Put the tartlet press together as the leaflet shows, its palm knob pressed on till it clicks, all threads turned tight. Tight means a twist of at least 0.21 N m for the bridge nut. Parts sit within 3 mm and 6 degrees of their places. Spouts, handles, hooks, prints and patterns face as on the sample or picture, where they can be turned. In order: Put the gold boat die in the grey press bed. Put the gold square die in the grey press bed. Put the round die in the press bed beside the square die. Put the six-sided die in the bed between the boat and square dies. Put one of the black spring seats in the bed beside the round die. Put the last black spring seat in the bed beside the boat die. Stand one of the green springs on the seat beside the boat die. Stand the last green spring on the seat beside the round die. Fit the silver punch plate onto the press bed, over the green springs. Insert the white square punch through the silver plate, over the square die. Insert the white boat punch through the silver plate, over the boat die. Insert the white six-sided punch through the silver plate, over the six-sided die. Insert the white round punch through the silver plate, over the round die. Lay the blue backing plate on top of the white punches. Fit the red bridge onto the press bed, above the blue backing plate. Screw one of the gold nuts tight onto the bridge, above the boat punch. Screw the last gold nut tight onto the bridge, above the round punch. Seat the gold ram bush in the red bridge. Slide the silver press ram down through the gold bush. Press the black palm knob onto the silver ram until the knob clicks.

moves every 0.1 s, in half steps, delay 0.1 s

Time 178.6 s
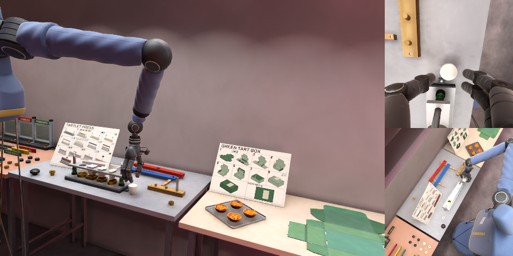C510 R433630596500600500462500407057t500460676i515539678m485539678e463479514

R499512502
R500530504
R501538503
R499536502
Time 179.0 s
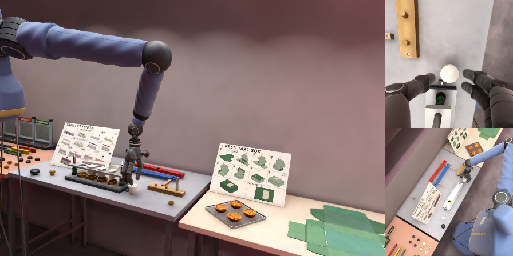C510 R433634597500600500462500407057t500460676i515539678m485539678e463481516

R498528499
R497516498
R497506498
hold
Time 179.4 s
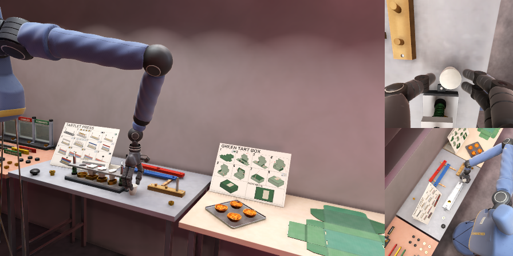C510 R433640597500600500462500408057t500460676i515539678m485539678e463483519

hold
hold
Rt500505500i500495500m500494500
hold
hold
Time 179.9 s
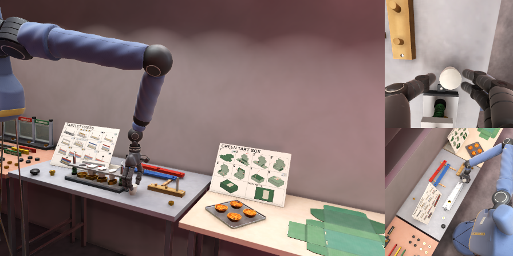C510 R433640597500600500462500408053t500462676i515537678m485537678e463484519

Rt500505500i500495500m500494500
Rt500505500i500495500m500494500
Rm500494499
Rt500499500i500500501m500499499
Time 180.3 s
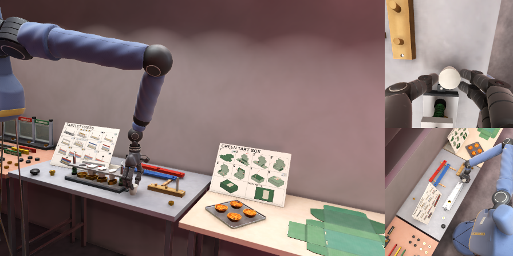C510 R433640597500600500462500407042t500467677i515532678m485531679e463484519

Rt500505498i500497499m500495498
Rt500511497i500493498m500491498
Rt500516496i500489497m500488497
hold
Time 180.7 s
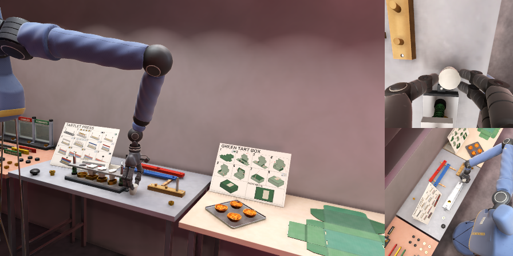C510 R433640597500600500462500408040t500468676i515530678m485530678e463484519

Ri500489497m500488497
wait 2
R497474498
R497448498
R498422499
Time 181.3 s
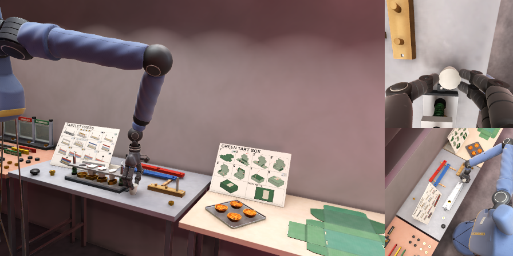C510 R433640597500600500462500407039t500469676i515530678m485530678e463483518

R498404499
R494394499500500500500
R492392502e491478455
R479394508
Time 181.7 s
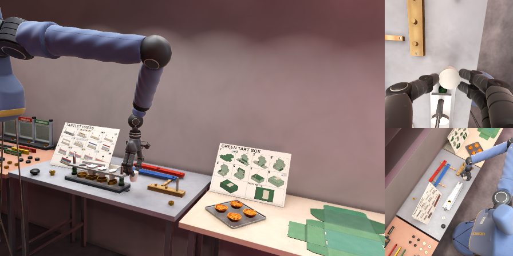C510 R433619597500600501462501408039t500469676i515530678m485530678e462476509

R466398515
R448410525
R432426532
R415444538
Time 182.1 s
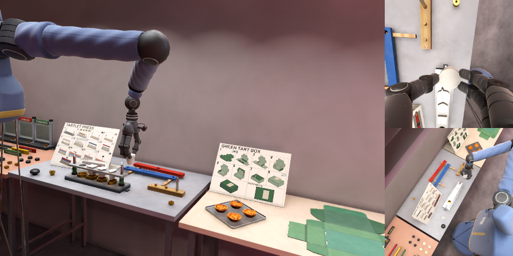C510 R426598600500600501462501408039t500469676i515530678m485530678e461474506

R407462543e515518578
R402482545e513518596
R400498544e509518607
R402510545
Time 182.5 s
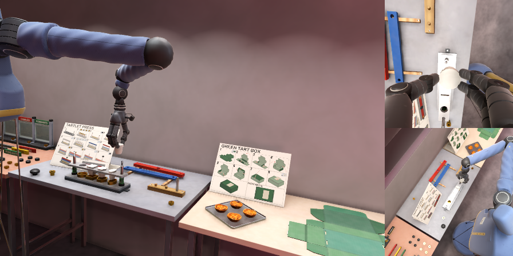C510 R410589608500600501462501408039t500469676i515530678m485530678e464478523

R403516543
R402522540e490526619
R404526541e485502628
R406528542e476486636
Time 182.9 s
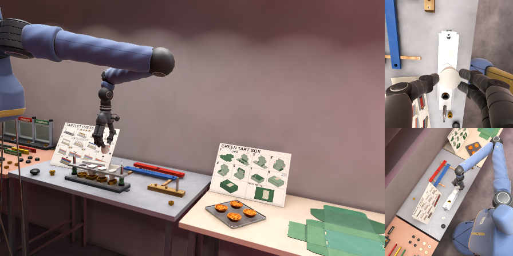C510 R386594619500600500462500408039t500469676i515530678m485530678e463484551

R406528542e468490634
R407530540499500502500e463508622
R411532538e458518612
R418538533e454508605
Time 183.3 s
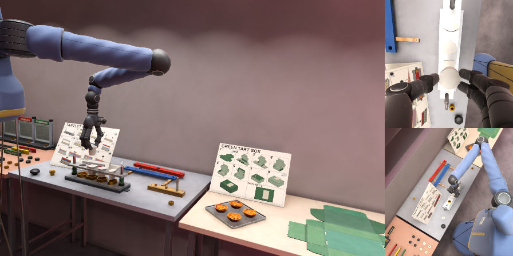C510 R368600628501600500462500408039t500469676i515530678m485530678e456483584

R433542528e457512586
R460540516e476520541
R487534502
R500520496
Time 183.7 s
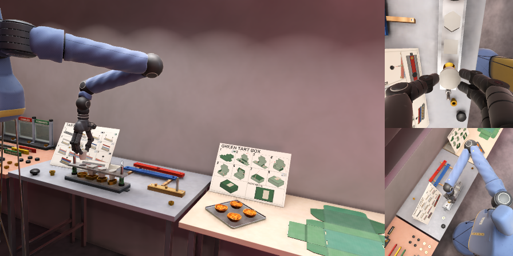C510 R352609635500600499462499408039t500469676i515530678m485530678e446486604

hold
hold
hold
R497508501
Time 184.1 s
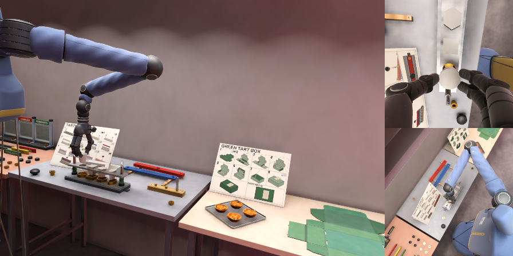C510 R352613635500600500462500408039t500469676i515530678m485530678e446488604

R497520501
R498520499
R498512499
R498508496
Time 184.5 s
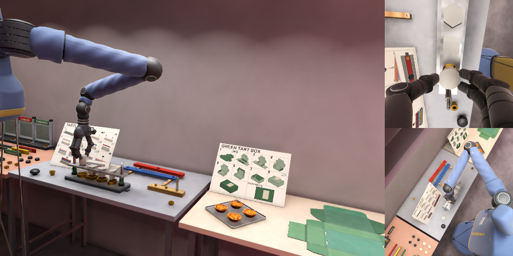C510 R352617636500600500462499408039t500469676i515530678m485530678e446490604

R497506498
R497506498
R498506499
R498502499
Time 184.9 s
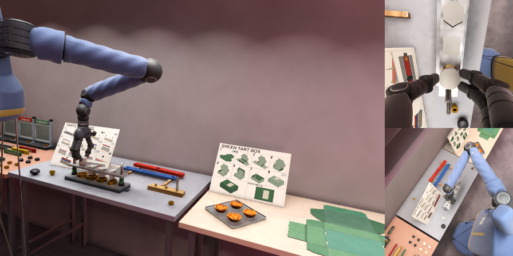C510 R352619635500600500462500408039t500469676i515530678m485530678e446492604

hold
hold
R498516499
R498532499
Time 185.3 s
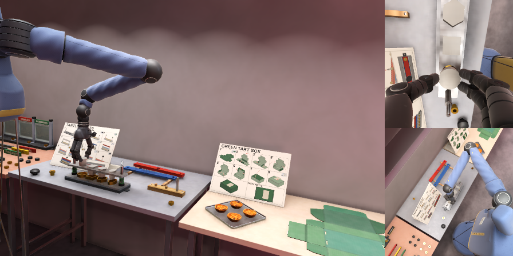C510 R352620635500600500462500408039t500469676i515530678m485530678e446492604

R497530498
R497518498
R498508499
R497500498
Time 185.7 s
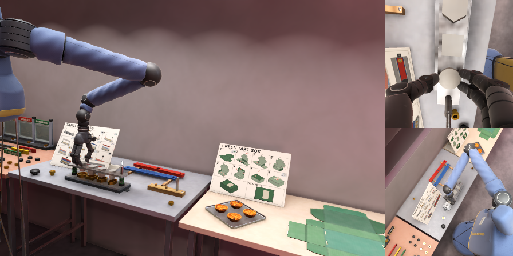C510 R352627635500600500462499408039t500469676i515530678m485530678e445496604

hold
hold
R498498499t500511497i500492499m500491498
R498500499t500504499i500497499m500497499
R498498499t500499500i500501500m500501500
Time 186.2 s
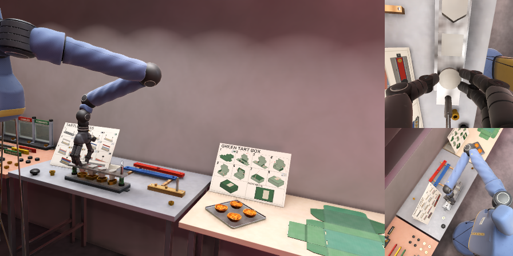C510 R352627635500600500462500408039t500469676i515530678m485530678e445497604

R497492498t500498500i500502500m500502500
R497472498t500497500i500503500m500503500e503480499
R503454502t500496500i500504500m500504500
R531452514t500494500i500506500m500507500
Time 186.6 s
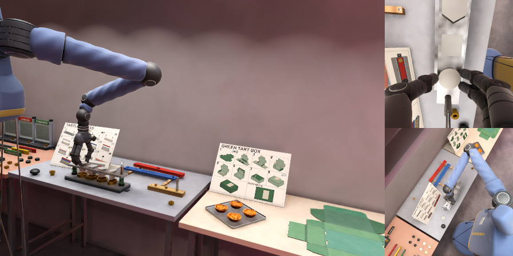C510 R352625635500600500462500408044t500466676i515532678m485532678e445495604

R565466524t500495500
R588482531
R598496534
R600500540t500499500i500501500e528476440
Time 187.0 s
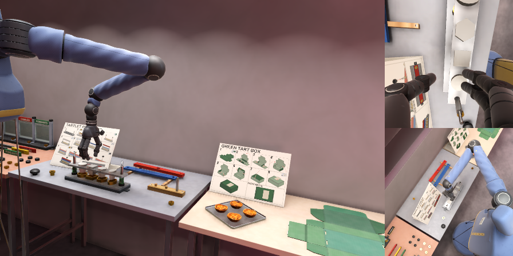C510 R362618639500600500462500408055t500461676i515538678m485538678e451488594

R599500541
R598500539
R599500537
R601500538
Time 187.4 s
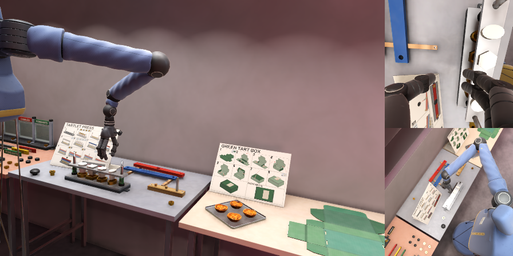C510 R388618649499600499462499407057t500460676i515539678m485539678e456484582

R601500538e510492471
R599500537e507490481
R598500539e504490489
R598500539
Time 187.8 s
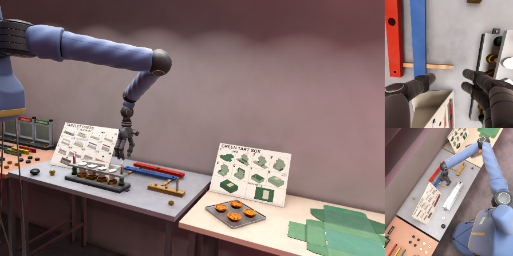C510 R410619658499600499462499407057t500460676i515539678m485539678e458482576

R599500537502502497500
R599506537
R593516536
R570540527
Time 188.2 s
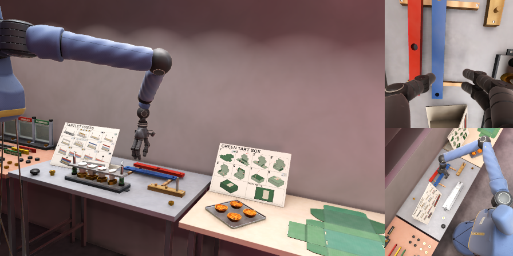C510 R433621667499600500461500408057t500460676i515539678m485539678e459482576

R544562516e488526528
R518560506e488526528
R500542500
R495522497
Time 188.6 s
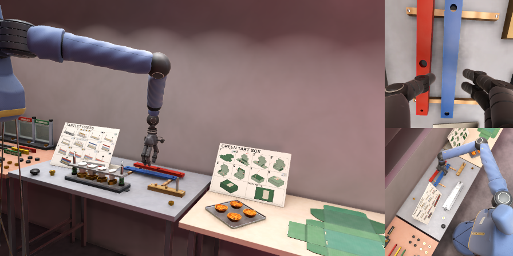C510 R445632671500600500461499408057t500460676i515539678m485539678e457486581

hold
hold
hold
R497514501
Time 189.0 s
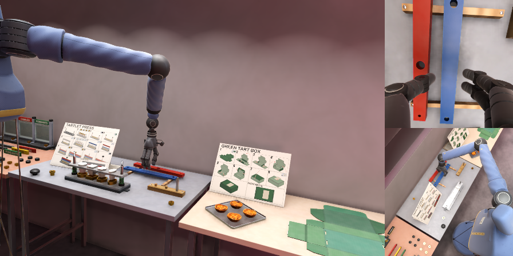C510 R445635671500600500461500408057t500460676i515539678m485539678e456488582

R498532499t500504500i500497500m500496500
R497540498t500502500i500498500m500498500
R499536497t500506499i500495499m500495499
R498528496t500499500i500500501m500501500
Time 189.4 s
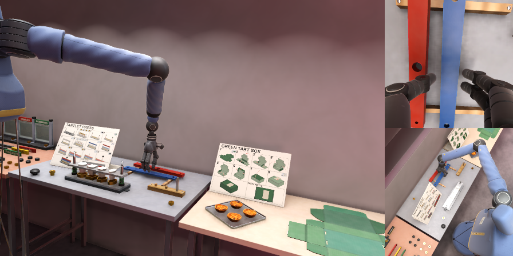C510 R445641671500600500461500408053t500462676i515537678m485537678e455491584

R498518499i500501500m500501500
R497506498
hold
hold
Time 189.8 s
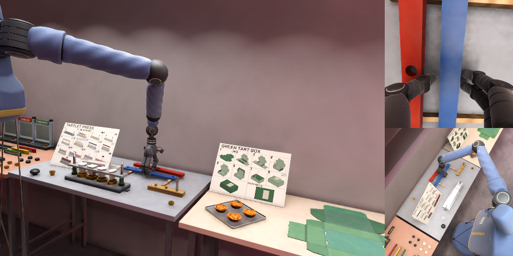C510 R445647671500600500461500408053t500462676i515537678m485537678e454494585

hold
R498498499t500504500i500495500m500495500
hold
Rt500505500
Rt500504500i500495500m500500501
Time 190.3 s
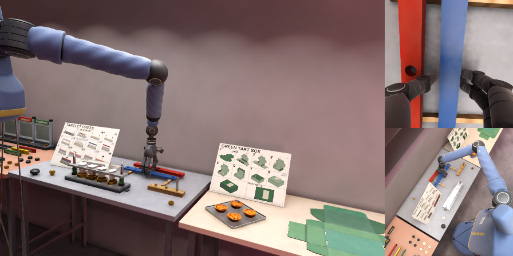C510 R445647671500600500461500408048t500464676i515534678m485534678e454494585

Rt500504500i500501500m500501500
Rt500504500i500501500
Rt500504500
Rt500499500m500499500
Rt500508498i500492499m500492499
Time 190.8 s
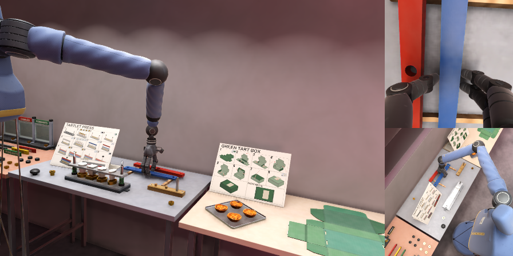C510 R445647671500600500461500408043t500470676i515534678m485535678e454494585

Rt500517494i500485496m500485496
Rt500524491i500480494m500481494
Rm500482495
Rt500523492i500481495m500481495
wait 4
R498492499
hold
hold
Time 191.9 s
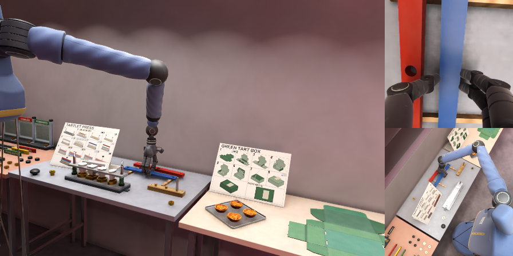C510 R445647671500600500461500408038t500471676i515532678m485532678e454494585

hold
R497472498
R495450493
R489442468
R481442438e523470441
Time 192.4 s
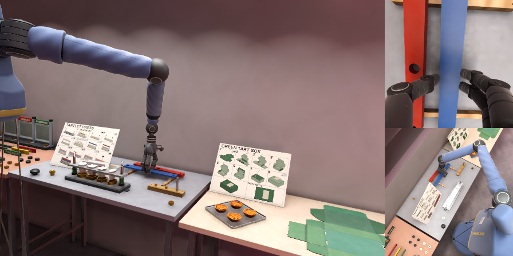C510 R444642671500600500461501408038t500471676i515532678m485532678e455491583

R472448417e525470426
R465454413e522476423
R455456415e516484433
R443456427e513488438
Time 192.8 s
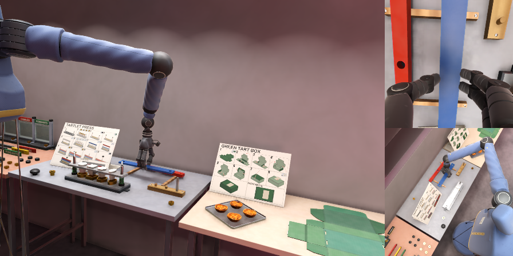C510 R440633657501600501461501408038t500471676i515531678m485532678e461485566

R430454438e508490454
R422454447e506490466
R417452456e503488483
R412454460
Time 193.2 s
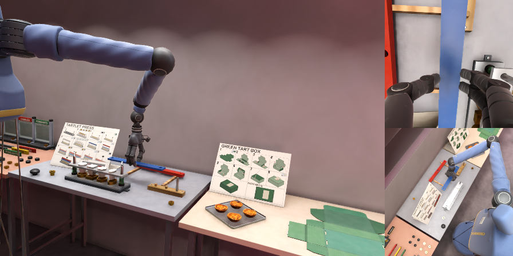C510 R425622641501600501461501408038t500471676i515531678m485532678e463482555

R410454468
R408454471
R407454476
R406454475e496490530
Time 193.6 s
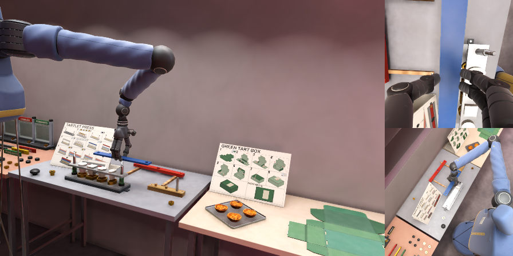C510 R406613633501600501461501408038t500471676i515531678m485532678e463480555

R406454475
R406458478
R415472478
R429490482
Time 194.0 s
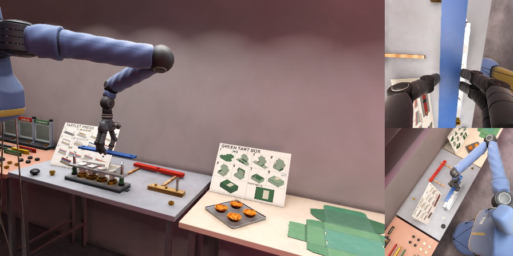C510 R386604628501600501461501408038t500471676i515531678m485532678e462479564

R458510489
R485524494e494510510
R499518497
hold
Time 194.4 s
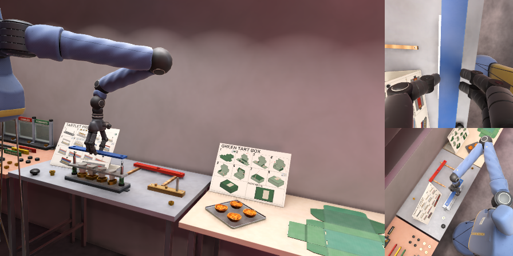C510 R376607625501600500461500408038t500471676i515531678m485532678e460481572

hold
hold
R496494500
hold
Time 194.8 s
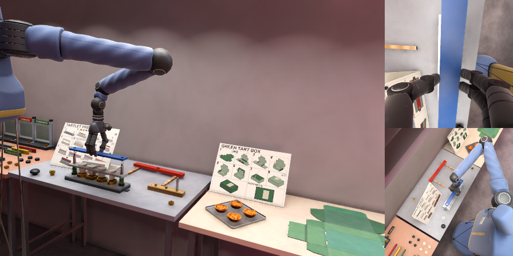C510 R376608625500600500461500408038t500471676i515532678m485532678e460482572

R496496500
hold
hold
hold
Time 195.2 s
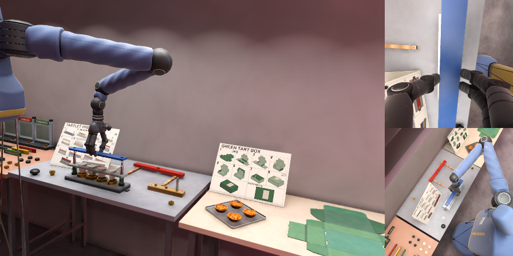C510 R376608625500600500461500408038t500471676i515531678m485532678e459482573

R498508499501498498500
R499520497
R499524497
R498524499
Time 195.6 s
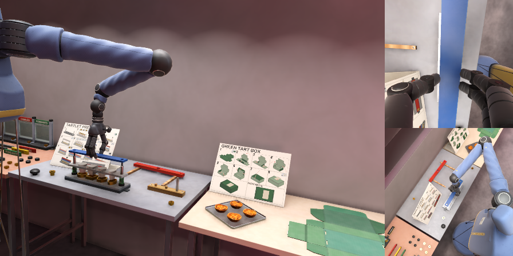C510 R376611625501600501462501407038t500471676i515532678m485532678e459483573

R498520499
R497516498
R497512498
R497508498
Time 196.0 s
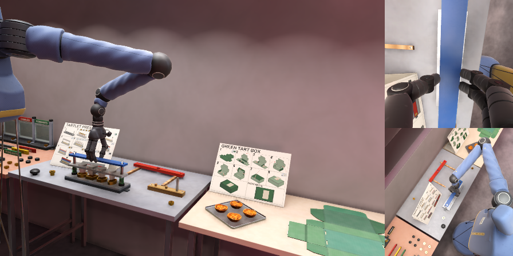C510 R376617625501600500462501408038t500471676i515532678m485532678e459486574

R497504498
R497504498
hold
hold
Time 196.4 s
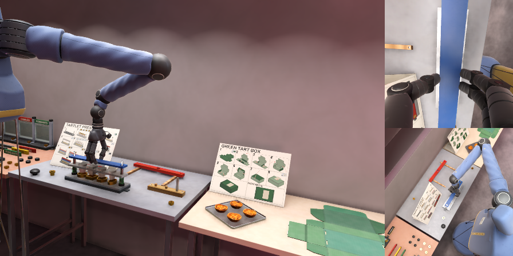C510 R376619625501600500462501408038t500471676i515532678m485532678e459487574

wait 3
R499496497
hold
hold
R497494498
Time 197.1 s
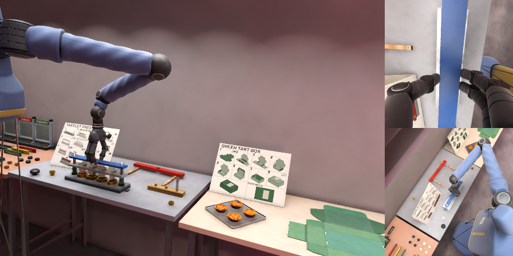C510 R377619625501600501462501408038t500471676i515532678m485532678e459487574

hold
R497496498
R497508498
R497518498
R498520499e498508499
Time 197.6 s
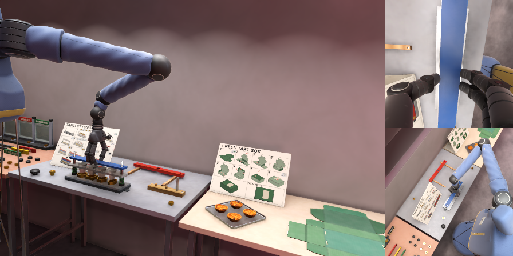C510 R376620625501600501462501408038t500471676i515531678m485532678e458488574

R498518499e500502500
R497512498
R497506498
hold
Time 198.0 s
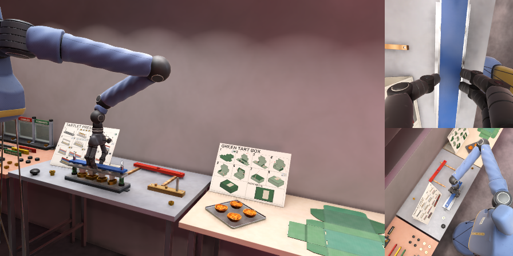C510 R376625625501600500462501408038t500471676i515531678m485532678e458490576

hold
hold
R498500499t500517494i500486496m500486496
Rt500506498i500495499m500495499
Rt500499500i500501500m500501500
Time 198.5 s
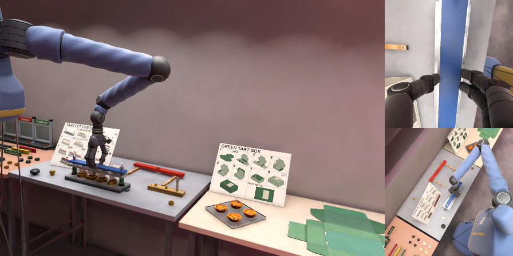C510 R376626625501600500462501408039t500471676i515532678m485532678e458490576

R498494499t500498500i500502500m500502500
R498476499t500497500i500503500m500503500
R500456500t500496500i500504500m500504500
R518448513t500494500i500504500m500504500
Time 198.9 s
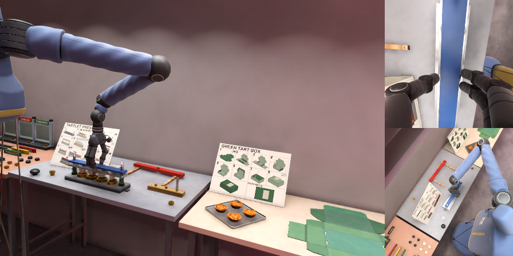C510 R377623625501600501462501407045t500468676i515534678m485535678e458489575

R539452532i500502500m500502500
R559472546t500496500
R572492559500502500500e509480477
R579502563
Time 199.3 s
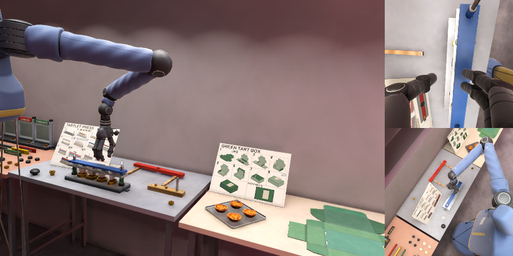C510 R387615633501600501462501408053t500462676i515537678m485537678e460484570

R580502565500502500500
R577500562
R578500560501502498500
R578500560
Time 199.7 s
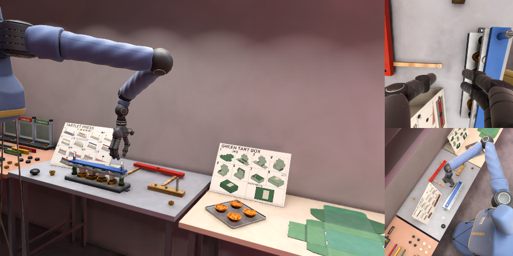C510 R405616648500600500461500408054t500462676i515537678m485537678e460482569

R577500562501502498500e496494519
R577502562501502498500e495496520
R578500564501502498500e494498522
R578502560501502498500e491502532
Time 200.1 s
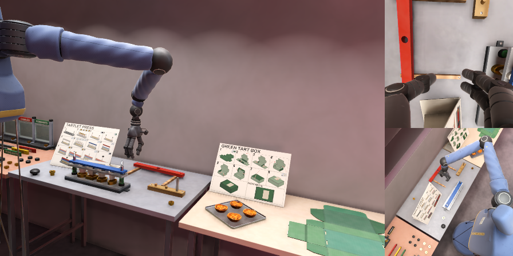C510 R423617662500600500459500409054t500462676i515537678m485537678e460481572

R577500562e490504533
R577500562503502499500e489504535
R577502562
R576508561502502497500
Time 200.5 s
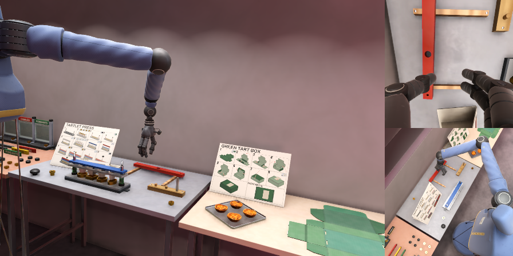C510 R441618676499600500458500409054t500462676i515537678m485537678e457481580

R572520556502504497500
R551544539
R527562521
R510558506
